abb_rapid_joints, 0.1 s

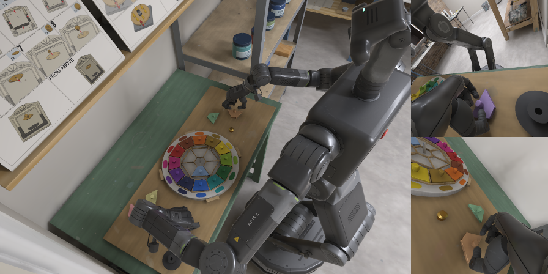R joints 32 24 -46 103 35 -69 8, 449 -42 40, 0 0 -100, 74 67 0, 15, tips 18 26 106, 17 68 108, 6 44 74, -10 40 66, -21 39 59. L joints -8 69 -5 83 98 -100 -133, 229 502 19, 0 0 -100, 59 81 0, 14, tips 17 -27 106, 17 -68 108, 6 -44 74, -10 -40 66, -21 -39 59. Torso joints 387. Base. Camera -84 637 1051, 43 -39 -82, -73 -68 -6
T_ROB_R: MoveAbsJ [31.7,24.0,-46.5,102.9,35.0,-69.5,8.2], vmax, fine, tool0;
T_ROB_R: g_MoveTo 14.7;
T_ROB_R: Set_thumb [17.6,26.1,106.2];
T_ROB_R: Set_index [17.2,68.0,108.0];
T_ROB_R: Set_middle [6.1,43.7,73.8];
T_ROB_R: Set_ring [-9.7,40.0,65.7];
T_ROB_R: Set_little [-21.5,38.8,59.4];
T_ROB_L: MoveAbsJ [-7.5,69.4,-5.0,82.6,97.8,-100.4,-132.6], vmax, fine, tool0;
T_ROB_L: g_MoveTo 14.1;
T_ROB_L: Set_thumb [17.4,-26.6,106.4];
T_ROB_L: Set_index [17.1,-67.8,107.8];
T_ROB_L: Set_middle [6.0,-43.6,74.1];
T_ROB_L: Set_ring [-9.6,-40.5,66.3];
T_ROB_L: Set_little [-21.2,-38.9,59.3];
Set_torso [386.6];
Set_base [0.0,0.0,0.0];

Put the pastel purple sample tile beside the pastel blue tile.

T_ROB_R: Set_thumb [17.6,26.2,106.1];
T_ROB_R: Set_index [17.3,68.0,108.0];
T_ROB_R: Set_middle [6.2,43.5,73.6];
T_ROB_R: Set_little [-21.0,38.9,58.6];
T_ROB_L: g_MoveTo 13.4;
T_ROB_L: Set_thumb [17.4,-28.0,106.4];
T_ROB_L: Set_index [17.0,-66.2,107.7];
T_ROB_L: Set_middle [5.7,-44.0,73.9];
T_ROB_L: Set_ring [-9.7,-40.5,65.9];
T_ROB_L: Set_little [-21.0,-38.8,59.3];
Set_base [-0.1,0.2,0.0];
